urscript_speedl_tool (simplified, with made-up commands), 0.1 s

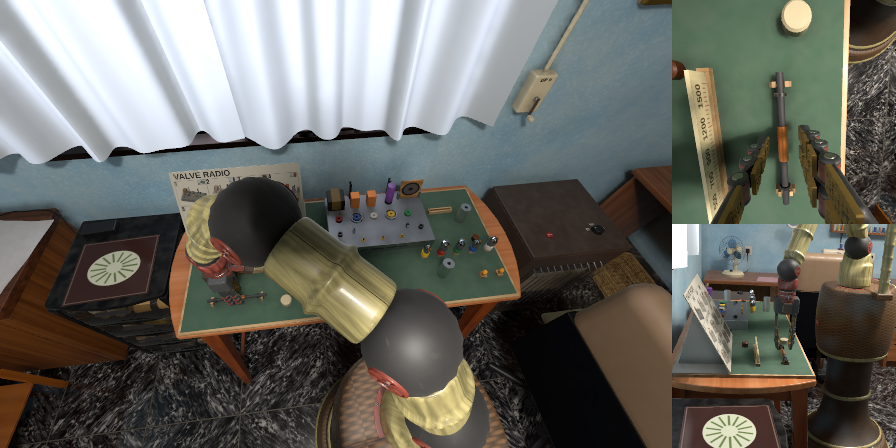R -311 892 358, 0 100 0, 12 0 -99, 36. Base. Camera 958, 0 82 58, 100 -1 0

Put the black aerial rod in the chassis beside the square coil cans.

speedl(in_tool([0.001, -0.006, 0.077, 0.00, 0.00, 0.00]), a=5)
rq_move(185)
set_base([0.000, 0.000, 0.00])
